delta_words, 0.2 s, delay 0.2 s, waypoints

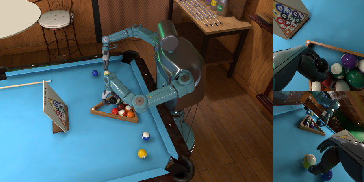R -238 1221 1592, 0 98 -18, -7 -18 -98, 63, tips 15 8 124, 21 86 125, 4 85 125. L -161 1218 1194, 48 87 13, 84 -49 23, 51, tips 15 -13 124, 21 -79 125, 4 -78 125. Base. Camera 2063, 1 68 73, 100 -1 0

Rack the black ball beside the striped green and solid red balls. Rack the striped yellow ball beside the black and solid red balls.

R down 39 near 7 open 1t500500500i500500500m500500500 L down 43 tipaway 0 close 14t501486498i499509499m500505499 B500500500
